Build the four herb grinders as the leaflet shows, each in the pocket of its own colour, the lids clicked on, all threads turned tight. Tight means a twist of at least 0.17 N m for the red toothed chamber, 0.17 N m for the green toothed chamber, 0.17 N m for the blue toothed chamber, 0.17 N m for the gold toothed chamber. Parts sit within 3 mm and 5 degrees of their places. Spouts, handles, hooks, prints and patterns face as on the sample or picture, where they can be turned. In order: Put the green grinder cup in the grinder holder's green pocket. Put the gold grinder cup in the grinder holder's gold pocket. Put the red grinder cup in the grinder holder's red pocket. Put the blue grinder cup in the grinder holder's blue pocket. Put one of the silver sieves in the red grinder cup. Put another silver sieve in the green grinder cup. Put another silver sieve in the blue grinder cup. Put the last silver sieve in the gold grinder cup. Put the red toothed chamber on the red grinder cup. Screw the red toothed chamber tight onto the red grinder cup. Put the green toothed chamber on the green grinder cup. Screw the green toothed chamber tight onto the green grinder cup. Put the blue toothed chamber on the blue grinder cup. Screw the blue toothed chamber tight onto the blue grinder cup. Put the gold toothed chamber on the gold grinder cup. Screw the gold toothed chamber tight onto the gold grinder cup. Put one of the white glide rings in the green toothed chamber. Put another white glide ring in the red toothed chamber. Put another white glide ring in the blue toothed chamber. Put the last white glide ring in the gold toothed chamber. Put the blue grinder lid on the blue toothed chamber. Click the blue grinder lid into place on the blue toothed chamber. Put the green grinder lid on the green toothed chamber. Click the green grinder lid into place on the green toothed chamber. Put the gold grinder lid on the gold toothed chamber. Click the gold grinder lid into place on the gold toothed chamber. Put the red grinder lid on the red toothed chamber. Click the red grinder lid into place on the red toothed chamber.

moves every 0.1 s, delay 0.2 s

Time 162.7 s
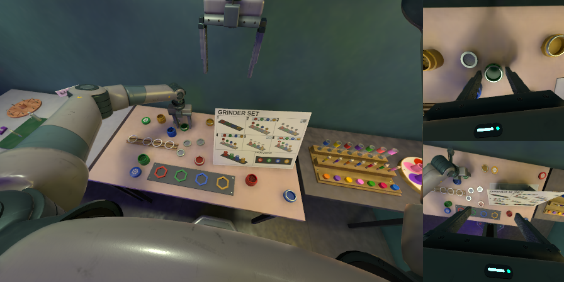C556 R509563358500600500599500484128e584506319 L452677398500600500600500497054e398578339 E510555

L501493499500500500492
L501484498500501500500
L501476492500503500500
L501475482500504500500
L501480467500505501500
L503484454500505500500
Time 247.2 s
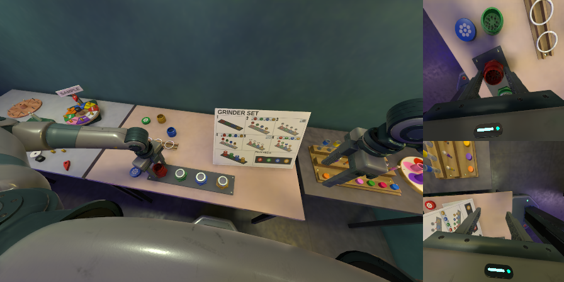C556 R598620298500600500463500407074e663550244 L430671322500600500523500597064e352577301 E510555

L499500500501472500486
L500500500501507500500e501497503
L500500499500538500500
L500500499500558500500
L500500499500566500494
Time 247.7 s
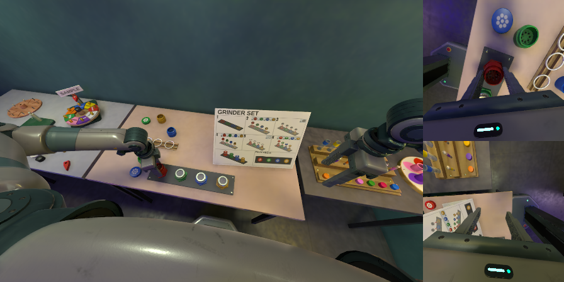C556 R598620298500600500463500407074e663550244 L430671322500600500478500598055e352578301 E510555

L500500499500568500500e502492507
L500500499500568500500
L500500499500568500500
L500500499500568500500
L500500499500569500500e503491508
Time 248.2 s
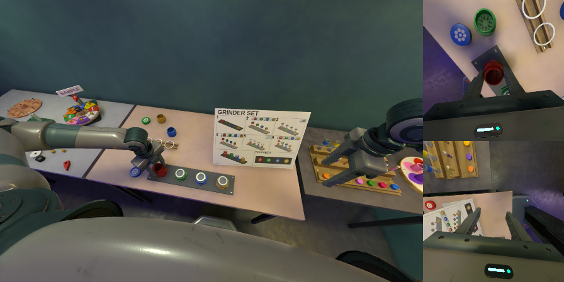C556 R598620298500600500463500407074e663550244 L430671322500600500571500570055e352574303 E510555

L500500499501571500500
L500500499501573500500
L500501500500573500500
L499501499500573500505e505490509
L500501500500572500492
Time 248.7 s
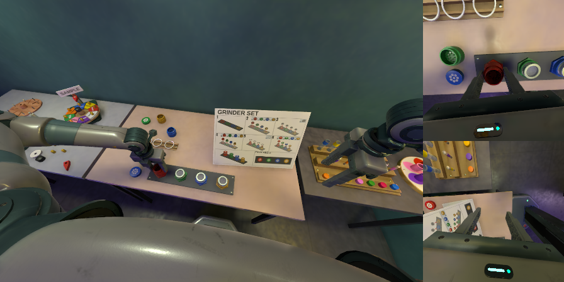C556 R598620298500600500463500407074e663550244 L430671322500600500596500471055e353571305 E510555

L499501499500560500500
L500500499500537500500
L499500499500517500500
hold
hold
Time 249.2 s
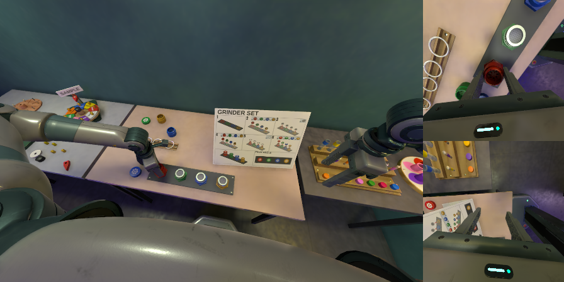C556 R598620298500600500463500407074e663549244 L430671322500600500541500409055e354568308 E510555

hold
L499500499500502500504
hold
hold
L499500499500502500519
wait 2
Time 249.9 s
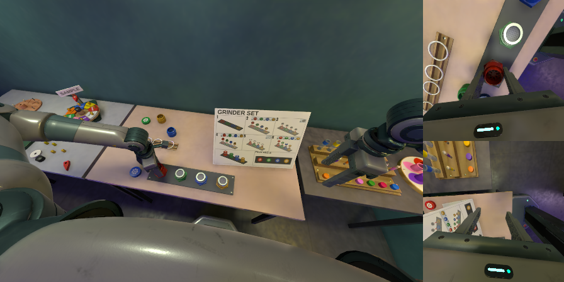C556 R598620298500600500463500407074e663549244 L430671322500600500540500408074e354568308 E510555

hold
L500494499501496500500
L500483499500488500500
L499472500500476500500
L496464502500464500500
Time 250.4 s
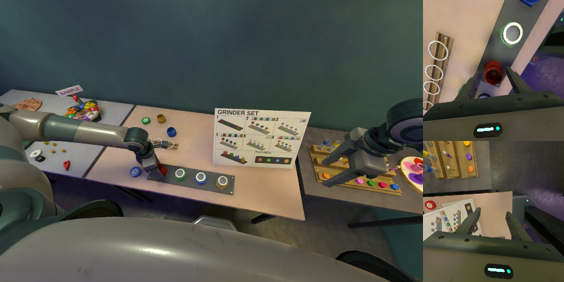C556 R598620298500600500463500407074e663549244 L430669321500600500544500410074e353567307 E510555

L488466507500455500500
L474475516500451500500
L462488524500450500500
L452499530500450500500e481487471
L450509531500450500500
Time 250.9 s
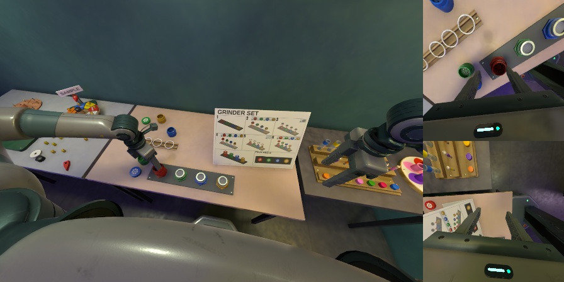C556 R598620298500600500463500407074e663549244 L420657328500600500593500463074e347562298 E510555

L455520528500450500500
L465525521500454500500
L477523514501462500500
L486516508501474501500
L494508503501487501500
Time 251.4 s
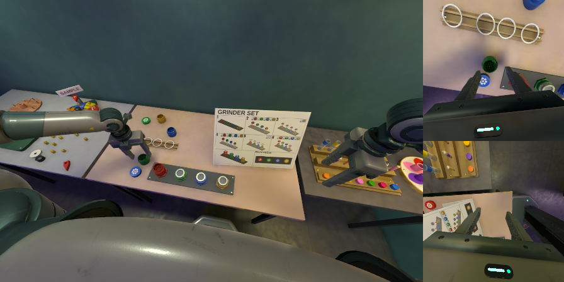C556 R598620298500600500463500407074e663549244 L404665338501600499596500528074e343561291 E510555

hold
hold
L500499499500500500500
hold
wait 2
L501506500
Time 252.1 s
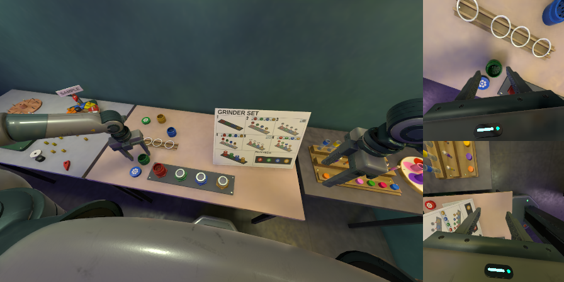C556 R598620298500600500463500407074e663549244 L402667339500600500592500539074e343562291 E510555

L501514500
L501522500
L500525499
L501521499
L500515499
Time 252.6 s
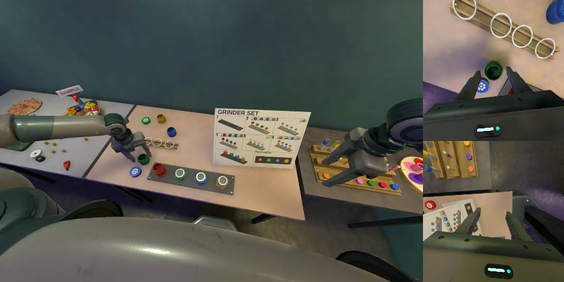C556 R598620298500600500463500407074e663549244 L403674339500600500592500539074e345564293 E510555

L500507499
L500503499501500500476
hold
hold
hold
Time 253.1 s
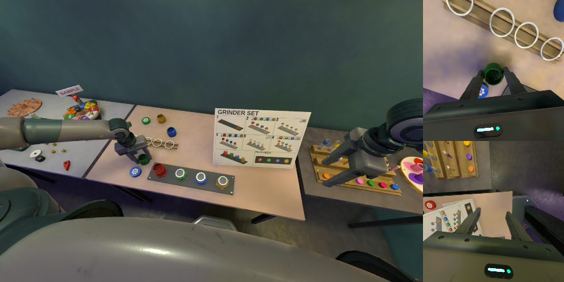C556 R598620298500600500463500407074e663549244 L403678339500600500592500539055e345566294 E510555

L500498499500498500500
L500492499500489500494
L501484499500477500500
L504475497500461500500e496490496
L508469495500448500500e497492496
L515466492500442500500e498498496
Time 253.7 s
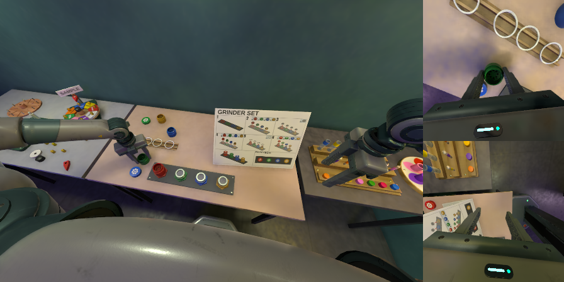C556 R598620298500600500463500407074e663549244 L403673339500600500580500561055e345565293 E510555

L522466490500441499500e500500499
L526467488500442499500
L528467488500442499500
L530472487500443500500
L531480486500445500500e509513513
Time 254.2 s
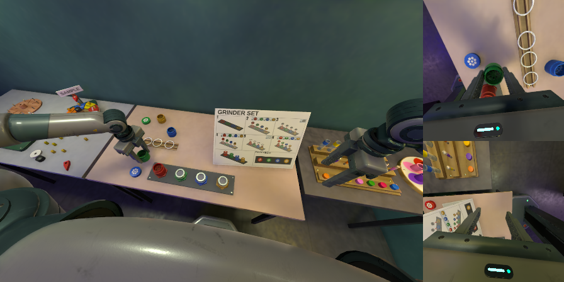C556 R598620298500600500463500407074e663550244 L413659335500600501502499600055e344563292 E510555

L533488486500446500500e511523514
L535494485500447499500e515528516
L537497484500447499500
L538499483500447499500
L538500483500447500500
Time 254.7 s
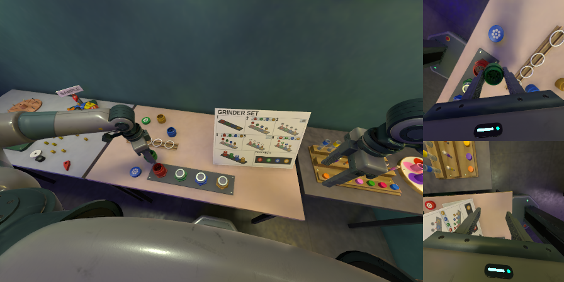C556 R598620298500600500463500407074e663549244 L428653329500600500427500568055e349572299 E510555

L538502483500446500500
L538503483500446500500
L537505484500445499500e531530522
L535511484500443499500e530533517
L531518486500441499500e529535511
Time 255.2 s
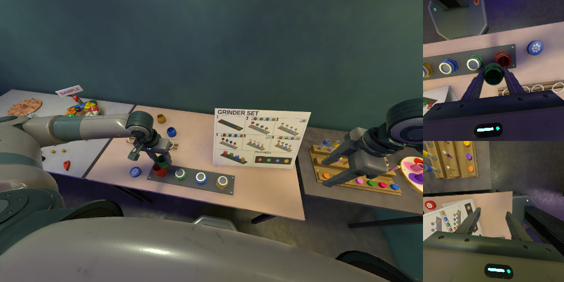C556 R598620298500600500463500407074e663549244 L445654322500600500400500491055e361585310 E510555

L526521488500438500500e526538504
L520521491500439500500e521536498
L513516493500447500500e515532492
L507512495500460500500e509526490
L503506498500476500500
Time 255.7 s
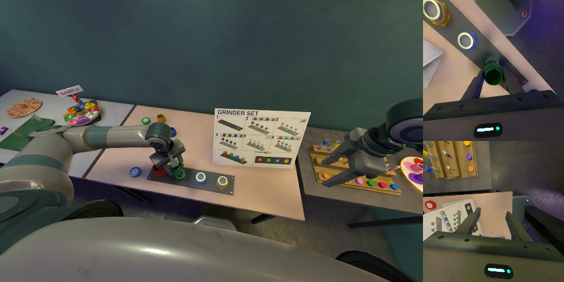C556 R598620298500600500463500407074e663550244 L455662318500600500440500420055e372601311 E510555

L501503499
hold
hold
hold
hold
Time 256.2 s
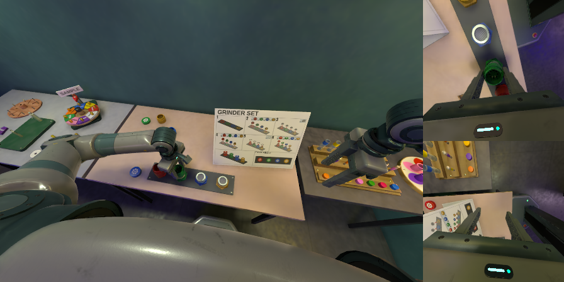C556 R598620298500600500463500407074e663550244 L457665317500600500465500406055e373605310 E510555

hold
L499503499501494500500
L499506499501488500500
L500510498500484500500
L500510498500485499500
L500509499500490499500
L499507499501498500500
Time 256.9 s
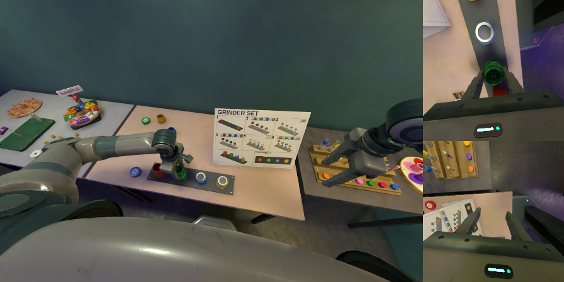C556 R598620298500600500463500407074e663550244 L457668317500600500480500402055e373608307 E510555

L499504500500516500500
L500502499500535500500
L499502499500553500500e499484513
L499502499501564500500
L499502499501570500500
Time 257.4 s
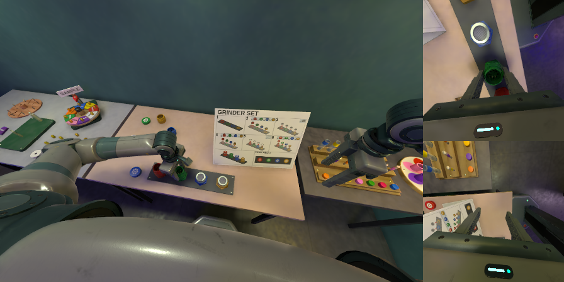C556 R598620298500600500463500407074e663550244 L457669317500600500443500418055e373606309 E510555

L499502499501572500500e500480514
L499502499500573500500
L500502499500573500500
L500502500500573500500e502481514
L500502500500572500500
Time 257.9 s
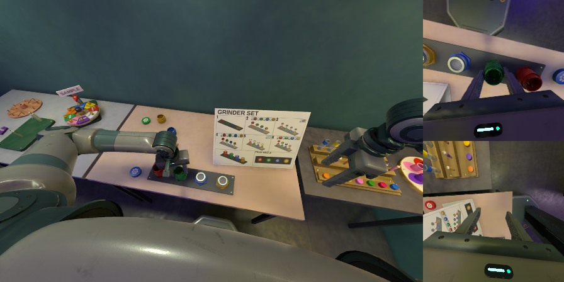C556 R598620298500600500463500407074e663550244 L457670317500600500400500503055e372597315 E510555

L500502499500572500500
L500502499500572500500e504482513
L500501499500573500500
L500501499500573500500
L501501499500573500500e506481514
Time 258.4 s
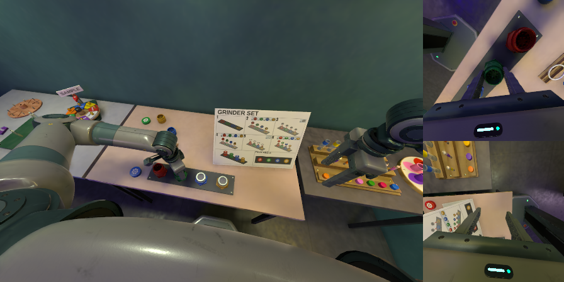C556 R598620298500600500463500407074e663550244 L457670317500600500458500591055e373588321 E510555

L501501499501572500500
L501501499501572500500e508479515
L501501499500572500500
L501502499500573500500
L501501499500573500500e511479514
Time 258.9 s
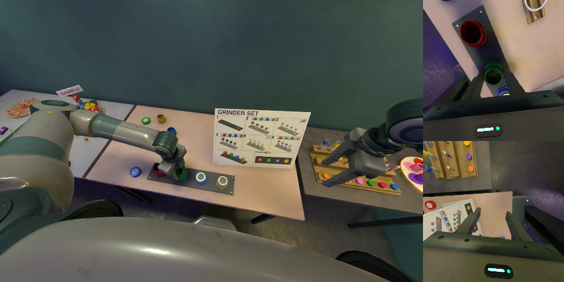C556 R598620298500600500463500407074e663550244 L457670317500600500563500578055e376579327 E510555

L500501498500573500500
L500501498500572500500
L500501498500572500500e513477514
L500501498500572500500
L500501498500573500500e518474516
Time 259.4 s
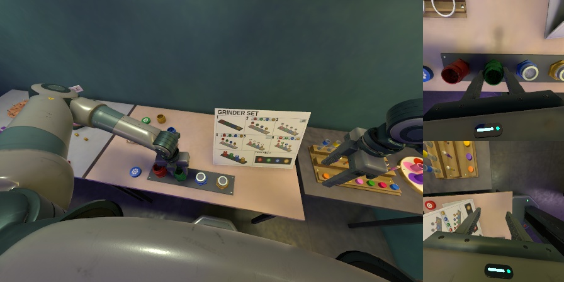C556 R598620298500600500463500407074e663550244 L457670317500600500597500478055e380570332 E510555

L500501499500572500500
L500501499500566500500e511485509
L500501499500556500500
L499501499500536500500
hold
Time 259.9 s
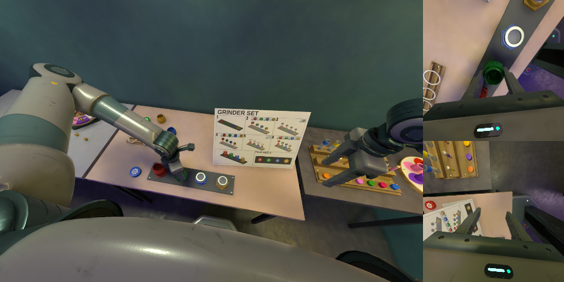C556 R598620298500600500463500407074e663550244 L457670317500600500524500403055e386561337 E510555

hold
hold
L499501499500501500500
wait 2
L499501499500482500510
L499501499500463500509
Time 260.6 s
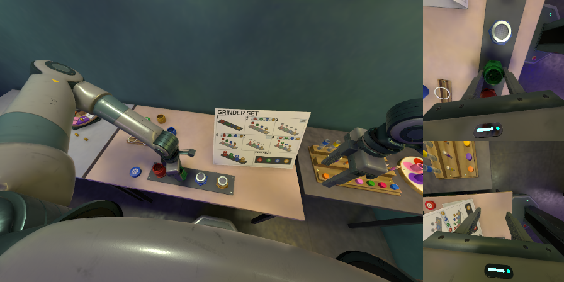C556 R598620298500600500463500407074e663550244 L457670317500600500516500401055e387560338 E510555

L499501499500445500500
L499500499500436500500
L499499499501431500500
L499499499501429500500e487523487
L499499499500429499500
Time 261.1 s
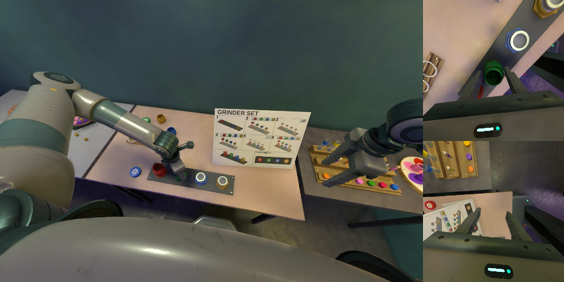C556 R598620298500600500463500407074e663550244 L457670317500600500575500433064e381570333 E510555

L499500500500429499500
L500500499500429499500e491521487
L500500499500428500500
L500499499500428500500
L499499499500428500500e494519488
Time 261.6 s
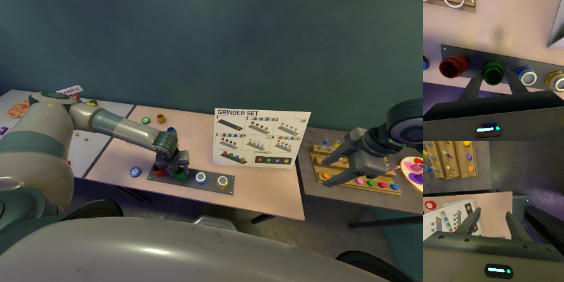C556 R598620298500600500463500407074e663549244 L457670317500600500588500547064e376579327 E510555

L499499499501429500500
L499500499501429500500
L499500499500429499500e495517487
L499500499500429499500
L500499500500429499500
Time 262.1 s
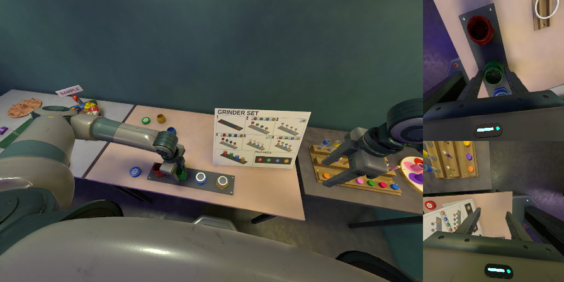C556 R598620298500600500463500407074e663549244 L457670317500600500508500600064e374588321 E510555

L500500499500428500500
L500499499500428500500e499518488
L499500499501429500500
L499499499501429500500
L500500499500429500500e501519488
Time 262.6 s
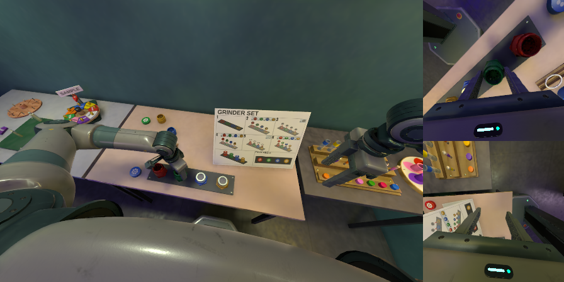C556 R598620298500600500463500407074e663549244 L457670317500600500414500551064e372596315 E510555

L500499499500428500500
L500499500500428500500
L499499499500429500500e502519486
L499500499500430500500
L499500499500436500500
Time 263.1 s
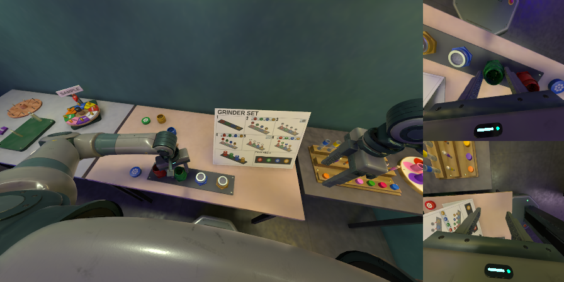C556 R598620298500600500463500407074e663550244 L457670317500600500416500445064e372605309 E510555

L499500499500445500500e504516489
L499499499500465500500
L500499500501486500486
L500500499501513500500
L500500499500535500500
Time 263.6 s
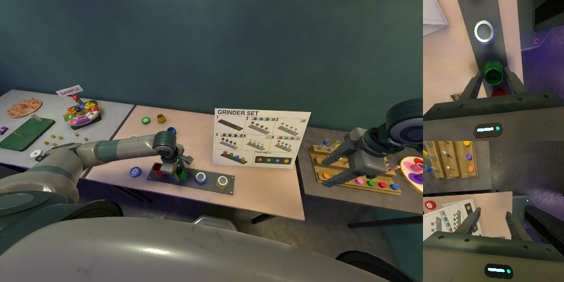C556 R598620298500600500463500407074e663550244 L457670317500600500483500401064e373611304 E510555

L499500499500554500500
L499500500500564500494e498480515
L500500499500569500500
L500500500501571500500e500478517
L500500499501572500500
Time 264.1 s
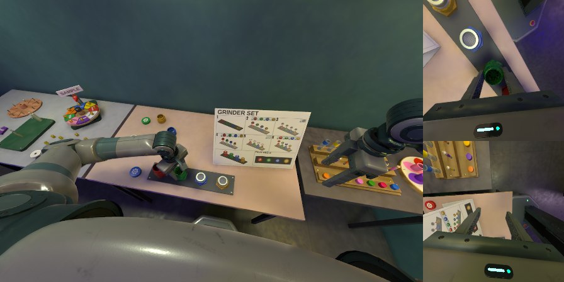C556 R598620298500600500463500407074e663549244 L457670317500600500426500433054e372604309 E510555

L500500499500572500500
L500500499500571500500
L500500499500571500500e502480514
L500500499500571500500
L500501499500572500500
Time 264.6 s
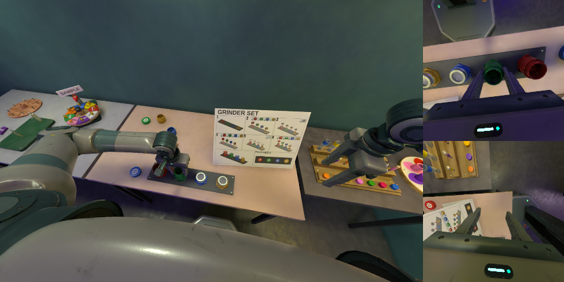C556 R598620298500600500463500407074e663549244 L457670317500600500407500536054e372596316 E510555

L500501499500572500500e503481514
L500501499500571500500
L500501499500571500500
L500501499500571500500
L500501499500572500500e507480514
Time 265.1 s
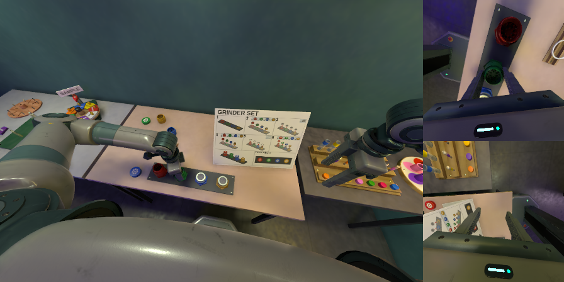C556 R598620298500600500463500407074e663550244 L457670317500600500491500600054e374587322 E510555

L500501499500572500500
L500501499501572500500
L500501499501571500500e509481513
L500501499500571500500
L500501499500572500500
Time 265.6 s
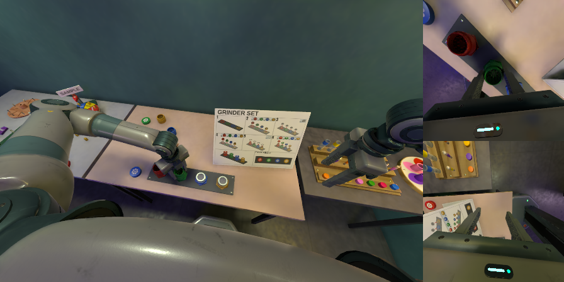C556 R598620298500600500463500407074e663550244 L457670317500600500586500552054e376578327 E510555

L500501499500572500500e513479514
L500501499500572500500
L500501499500571500500e515476515
L500501499500570500500
L500501499500564500500e509488508
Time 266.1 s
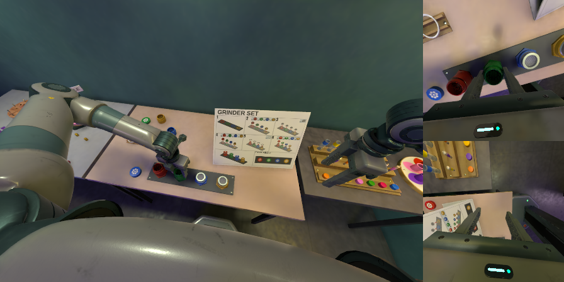C556 R598620298500600500463500407074e663550244 L457670317500600500584500446054e381568333 E510555

L500501499500555500500
L500501499500536500500
hold
hold
hold
